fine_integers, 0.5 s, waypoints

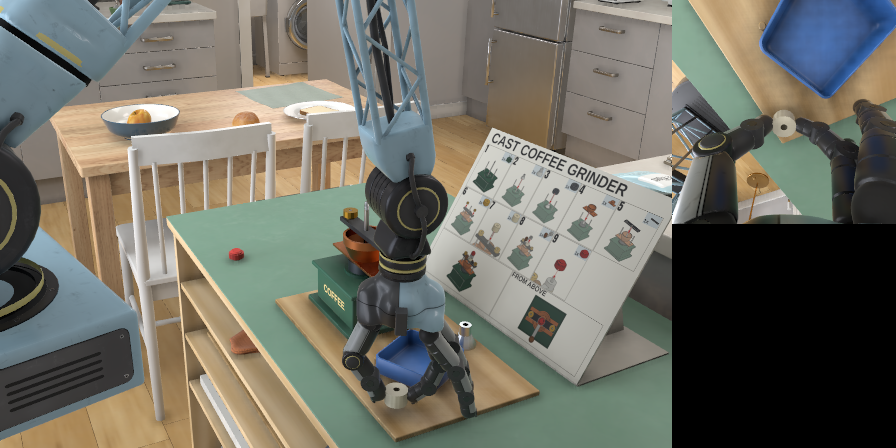R 544 -78 832, -1 0 -100, 73 -68 -1, 25, tips 0 -25 175, 30 96 176, 0 23 177, -30 95 176. Camera -69 -703 1445, 58 71 -39, 78 -63 0
54367,-7814,83158,-28758,-12539,64,2499,0,-2540,17517,3034,9606,17615,0,2289,17707,-3034,9465,17599

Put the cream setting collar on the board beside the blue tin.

54351,-7756,82325,-28778,-12546,31,1057,0,-1039,17017,3034,9649,17590,0,-11,16907,-3034,9563,17566
